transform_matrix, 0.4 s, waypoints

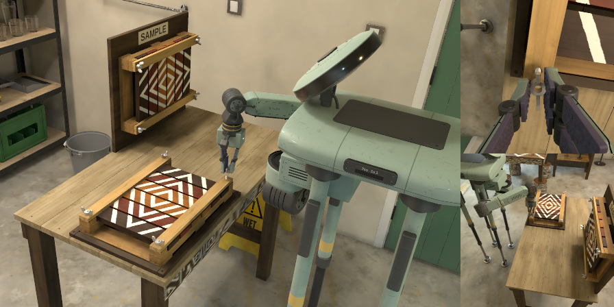R 485 -134 119, 0 0 -100, 99 16 0, 14. Base. Camera -143 1200 1006, 37 -79 -49, -88 -46 7
matrix: -0.158 0.987 0.003 0.485 0.987 0.158 -0.002 -0.134 -0.003 0.003 -1.000 0.119; gripper: 0.014
base: 0.000 0.000 0.000

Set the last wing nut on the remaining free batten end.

matrix: -0.158 0.987 0.004 0.483 0.987 0.158 0.000 -0.126 -0.001 0.004 -1.000 0.105; gripper: 0.007
